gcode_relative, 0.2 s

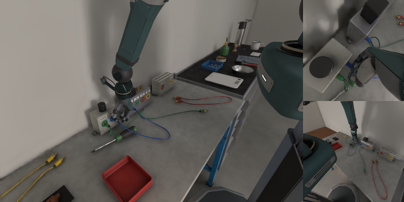R 614 84 45, 24 58 -78, -21 -75 -62, 0, tips 18 37 107, 18 55 109, 7 44 68. Base. Camera 248 514 504, 35 -76 -54, -91 -41 -2

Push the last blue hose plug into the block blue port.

G91 G1 X3.8 Y-0.1 Z1.2 A0.0 B0.0 C0.0 S0.4
M100 (thumb) -0.9 0.8 -0.6
M100 (index) -0.1 -0.7 -1.3
M100 (middle) 0.0 0.0 -1.1
